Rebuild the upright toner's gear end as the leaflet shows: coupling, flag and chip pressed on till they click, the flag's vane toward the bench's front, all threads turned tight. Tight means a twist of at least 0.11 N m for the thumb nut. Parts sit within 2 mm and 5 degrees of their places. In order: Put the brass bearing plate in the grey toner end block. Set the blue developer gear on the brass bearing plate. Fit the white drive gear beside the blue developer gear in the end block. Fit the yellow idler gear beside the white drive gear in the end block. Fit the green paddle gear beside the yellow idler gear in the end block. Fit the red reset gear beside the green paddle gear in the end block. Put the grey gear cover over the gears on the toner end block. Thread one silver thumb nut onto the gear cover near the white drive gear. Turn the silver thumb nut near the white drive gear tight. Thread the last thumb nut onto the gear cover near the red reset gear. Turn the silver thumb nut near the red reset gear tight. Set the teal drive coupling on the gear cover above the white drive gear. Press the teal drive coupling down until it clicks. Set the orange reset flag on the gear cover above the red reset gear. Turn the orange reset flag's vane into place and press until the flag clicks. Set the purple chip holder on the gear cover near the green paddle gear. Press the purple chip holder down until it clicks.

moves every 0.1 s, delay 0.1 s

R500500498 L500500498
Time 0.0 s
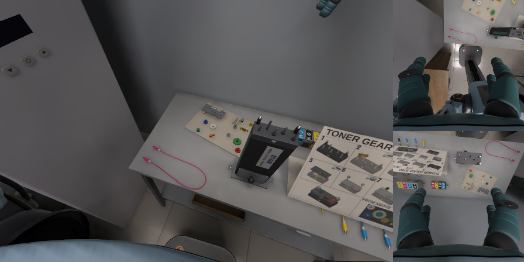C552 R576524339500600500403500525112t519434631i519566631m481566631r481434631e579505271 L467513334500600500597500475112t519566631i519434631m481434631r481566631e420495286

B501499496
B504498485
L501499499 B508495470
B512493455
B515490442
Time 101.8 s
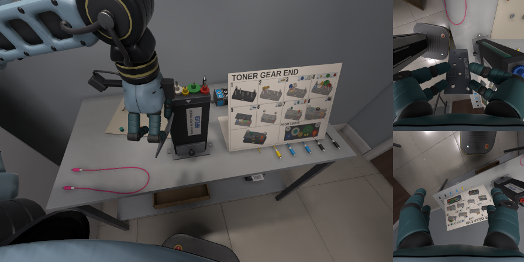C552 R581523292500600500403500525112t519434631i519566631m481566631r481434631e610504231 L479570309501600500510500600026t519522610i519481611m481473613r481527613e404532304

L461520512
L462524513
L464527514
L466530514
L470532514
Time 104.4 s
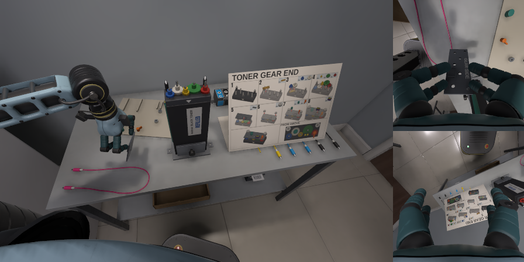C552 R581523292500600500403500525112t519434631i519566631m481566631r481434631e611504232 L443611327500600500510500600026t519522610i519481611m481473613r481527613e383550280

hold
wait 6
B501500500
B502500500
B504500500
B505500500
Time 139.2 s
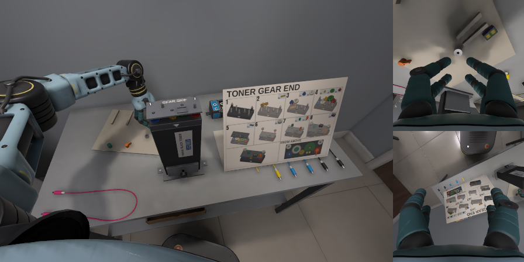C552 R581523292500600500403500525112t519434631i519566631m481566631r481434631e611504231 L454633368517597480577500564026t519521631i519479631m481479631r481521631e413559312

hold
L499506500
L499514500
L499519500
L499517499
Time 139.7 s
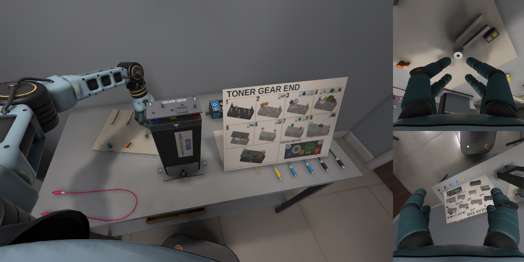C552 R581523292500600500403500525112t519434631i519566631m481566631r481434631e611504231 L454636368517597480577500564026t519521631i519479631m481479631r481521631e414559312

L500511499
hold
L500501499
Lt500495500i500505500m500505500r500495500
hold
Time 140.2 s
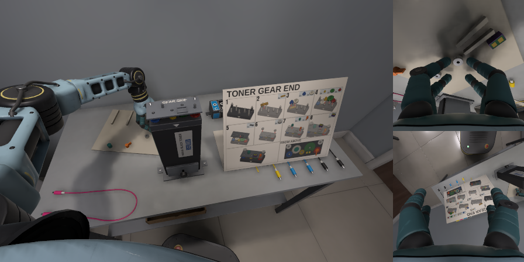C552 R581523292500600500403500525112t519434631i519566631m481566631r481434631e611504231 L454640368517597480577500564026t519521631i519479631m481479631r481521631e415562312

Lt500495500i500505500m500505500r500495500
Lt500495500i500505500m500505500r500495500
Lt500495500i500505500m500505500r500495500
Lt500499500i500501500m500505500r500495500
Li500500499m500505500r500495500
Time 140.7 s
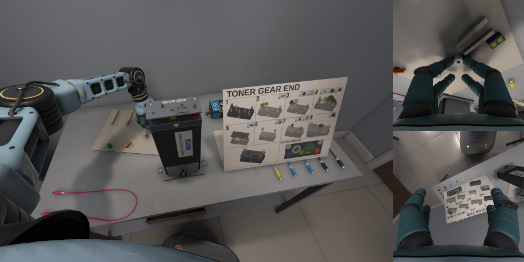C552 R581523292500600500403500525112t519434631i519566631m481566631r481434631e611504231 L454640368517597480577500564015t519515632i519484632m481486631r481513631e415562312

Lm500505500r500495500
Lm500505500r500495500
Li500501500m500505500r500495500
Lt500498499m500501499r500499499
Lt500494498i500507498m500505497r500495497
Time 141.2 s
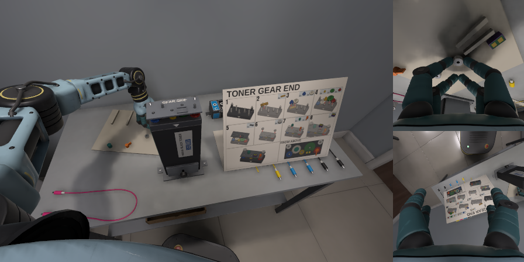C552 R581523292500600500403500525112t519434631i519566631m481566631r481434631e611504231 L454640368517597480577500564016t519516632i519483631m481493631r481507631e415562312

Lt500492497i500512496m500510495r500491495
Lt500492497i500513495r500490495
hold
Lm500509496
Lt500495498i500510496m500507497r500493497
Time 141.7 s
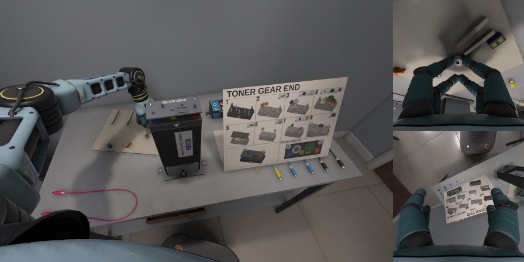C552 R581523292500600500403500525112t519434631i519566631m481566631r481434631e611504231 L454640368517597480576500564013t519513631i519484631m481494630r481506630e415562312

Lt500497499i500507497m500504498r500496498
Li500505498m500503499r500497499
Lt500497499
L500498499m500503499
L500489499
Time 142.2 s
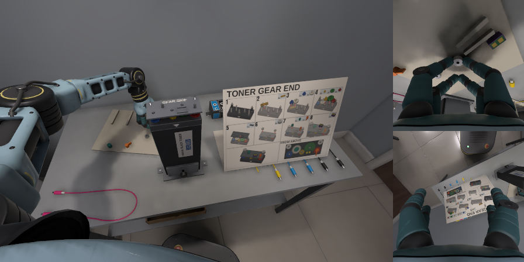C552 R581523292500600500403500525112t519434631i519566631m481566631r481434631e611504231 L454640368517597480577500564014t519514631i519484631m481494630r481507630e415562312

L500477499500499500500
L501465497500495500500
L503455493500489500500
L506445486500476500500t500496499i500507498m500504498r500495498
L509435480499463500500i500508498m500506498r500494498
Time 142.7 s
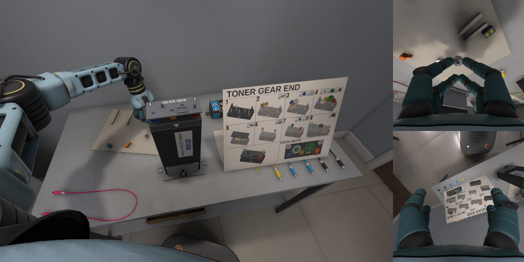C552 R581523292500600500403500525112t519434631i519566631m481566631r481434631e611504231 L454628367518597482571499570014t519514631i519484631m481494630r481507630e411557311

Re500500502 L512428475499453500500t500495498i500510497m500507497r500493497e465472475
L513424473499449500500t500494498i500510496m500508496r500492496e469473474
L513423472499447499500t500493498i500511496m500509496r500491496e474475475
L514422472499447499500i500512496
L514422472499447499500m500509496
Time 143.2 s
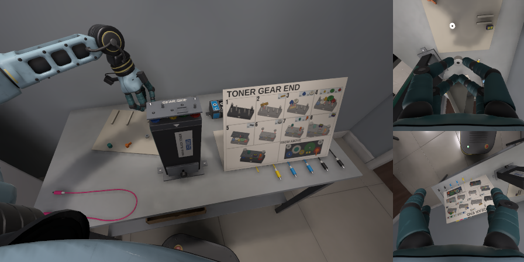C552 R581523292500600500403500525112t519434631i519566631m481566631r481434631e611504232 L460597357525597499509498600013t519514631i519485631m481494630r481506630e397546301

L514422472498448499500
L514422472498448499500
L515424471499447499500
L518433467499447500500
L521445462499447500500e517469508
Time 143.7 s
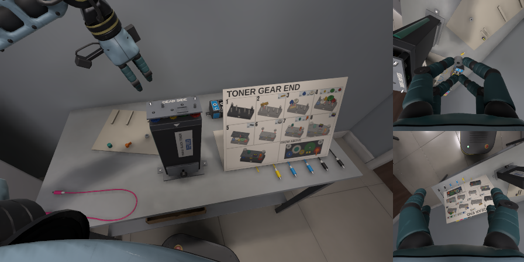C552 R581523292500600500403500525112t519434631i519566631m481566631r481434631e611504232 L465564346520596517436499577013t519514631i519485631m481494630r481506630e394537296

L525470455499450500500e517471507
L526492453499455500500
L520510463499469500500
L511516478
L504515490
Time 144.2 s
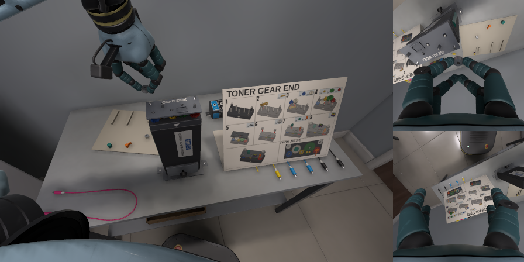C552 R581523292500600500403500525112t519434631i519566631m481566631r481434631e610504232 L474556330505596526403499523013t519514631i519485631m481494630r481506630e400527299

L501510496
Lt500495498i500508497m500505498r500494498
Lt500497499i500505498m500503499r500497499
hold
hold
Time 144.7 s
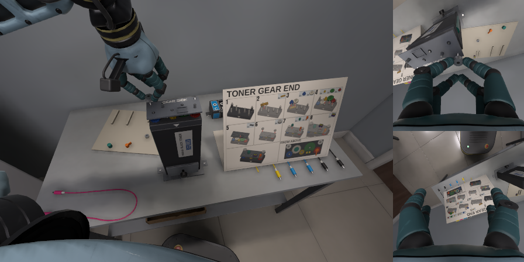C552 R581523292500600500403500525112t519434631i519566631m481566631r481434631e611504232 L475559328505597525402500522014t519514631i519484631m481494631r481506630e400527299

hold
L500500499
L500502498
L500504498
L500505498
L500504498
L500504499
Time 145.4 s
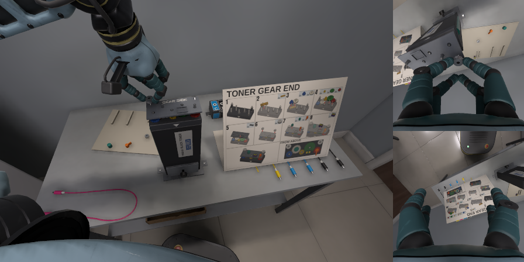C552 R581523292500600500403500525112t519434631i519566631m481566631r481434631e611504232 L475561328505597525402500522014t519514631i519484631m481494631r481506630e400528299

L500503499
hold
Lm500504498
L500500499t500495499i500506498m500505498r500495498
Lt500494498i500508497m500506497r500494497
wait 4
L500500499501502500500m500506497r500494497
L501500499501510500500t500492497i500510496m500509496r500492496
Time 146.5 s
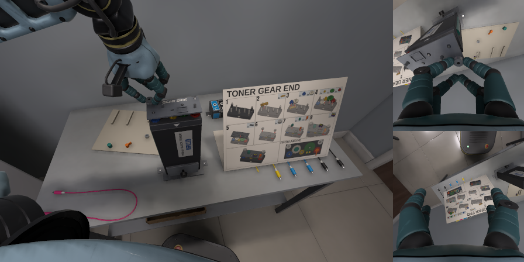C552 R581523292500600500403500525112t519434631i519566631m481566631r481434631e611504232 L475561328505597525402500522013t519514631i519485631m481494630r481506630e400528299

L503500499500521500500i500512495m500510495r500490495
L505500497500540500500t500491497m500511495
L506500496500557500500r500490495
L506500493500569499500
L505500492500572500500
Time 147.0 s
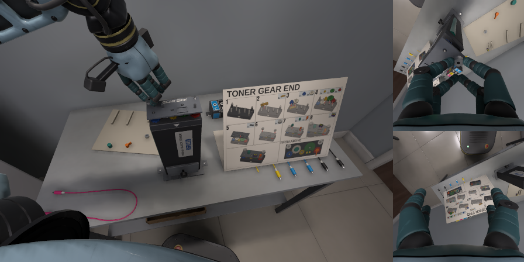C552 R581523292500600500403500525112t519434631i519566631m481566631r481434631e611504232 L477562327519597517433500574013t519514631i519486630m481494630r481506630e397533298

L504500491500573500500e499508502
L503500490500573500500e504505506
L501500490500574500500e508503509
L499500490500574499500e512502512
L497500490500574499500
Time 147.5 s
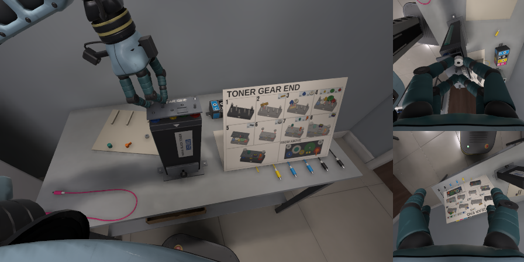C552 R581523292500600500403500525112t519434631i519566631m481566631r481434631e611504232 L478562323524597494525500597013t519514631i519486630m481494630r481506630e398535299

L495500491500573500500
L494500492500573500500
L493500494500574500500e522497516
L492500496500574500500e519483509
L492500497501574500500e516469501
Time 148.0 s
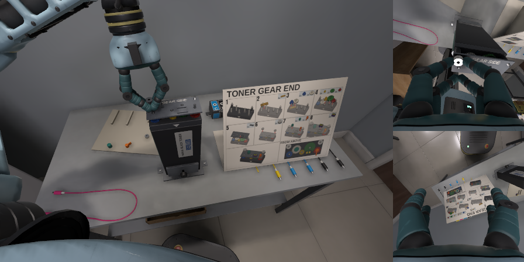C552 R581523292500600500403500525112t519434631i519566631m481566631r481434631e611504231 L475562320506597475597500522013t519514631i519485630m481494630r481506630e405536306

L492499499501573500500e514460495
L492499501501573501500e513457490
L492499504500573501500e512458487
L493500505500574501500e510466487
L495499506500574500500e506476489
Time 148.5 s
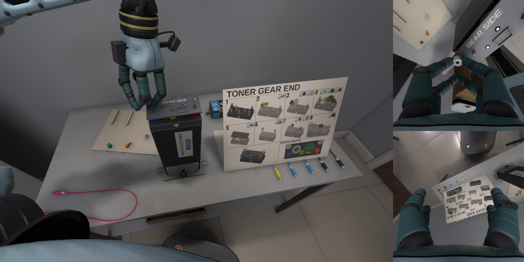C552 R581523292500600500403500525112t519434631i519566631m481566631r481434631e611504231 L472562321481597483565499424013t519512631i519484630m481494630r481506630e411521304

L497499507501574500500e500486491
L498500508501574500500e495496494
L500500508501574500500e491504496
L503500507501574500500t500493497i500515495e487510497
L504500507500571500500e485513497
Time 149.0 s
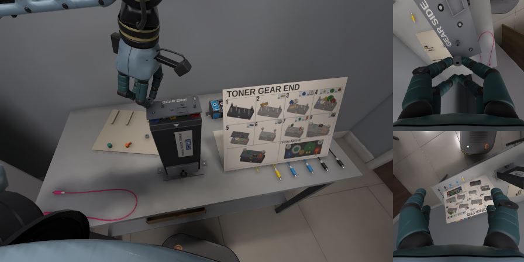C552 R581523292500600500403500525112t519434631i519566631m481566631r481434631e611504232 L471562325477597510461500408013t519513631i519484631m481494630r481506630e410515300

L504500505500559501500
L504499502500543501500t500494498i500510497m500508497r500492497
L503499500501524500500t500498499i500503499m500503499r500497499
Lt500501500i500499500m500499500r500501500
L500500499500503500500t500503500i500496500m500497500r500503500
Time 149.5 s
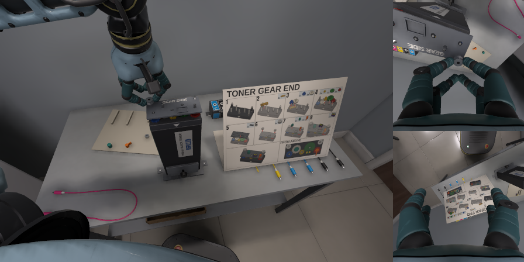C552 R581523292500600500403500525112t519434631i519566631m481566631r481434631e611504232 L473562328488597523411500455014t519514631i519485631m481494631r481506630e405520299

Lt500504500i500494500m500495500r500505500
Lt500506500i500493500m500489500r500511500
Lt500503500i500497500
Li500501500m500492500
L499499499500498500500r500504500
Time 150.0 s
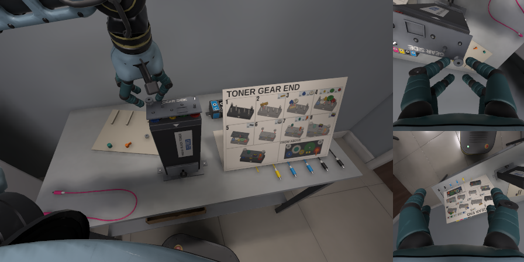C552 R581523292500600500403500525112t519434631i519566631m481566631r481434631e611504232 L473562328488597523410500456026t519520631i519478631m481483631r481517630e405520299

L499498499500490500500
L498497498500478500500
L496497496500459500500e512488502
L495497494500442500500e515485502
L495497492501431500500e516485502
